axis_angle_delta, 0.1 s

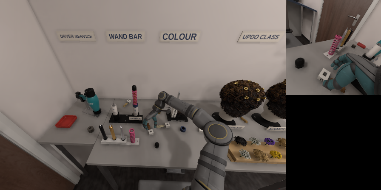R 416 123 45, -36 -9 -93, -25 97 0, 43, tips 12 12 104, 18 67 105, 4 67 106. Base. Camera 28 162 577, 82 3 -58, 3 -100 0

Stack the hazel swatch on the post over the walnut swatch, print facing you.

position: -0.6 0.0 -1.7; gripper: 4.3; thumb: 0.0 0.1 0.0; index: 0.0 0.0 0.0; middle: 0.0 0.0 0.0
base: 0.0 0.0 0.0
